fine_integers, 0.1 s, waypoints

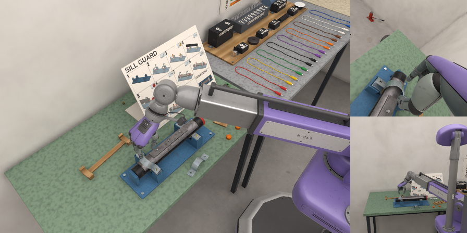R 587 427 139, 5 -4 -100, 8 100 -3, 18, tips 15 21 122, 16 73 123, 6 36 86, -9 31 78, -18 31 69. Base. Camera 148 755 929, 45 -48 -75, -75 -66 -2
58720,42685,13872,1174,30841,-572,1785,1495,2145,12216,1551,7276,12278,632,3584,8557,-873,3129,7752,-1812,3135,6872,0,0,0

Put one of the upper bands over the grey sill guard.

58710,42713,13758,1708,30777,-713,2182,1495,1745,12215,1451,7776,12278,634,3637,8630,-884,3142,7708,-1811,3235,7072,-19,-30,-1
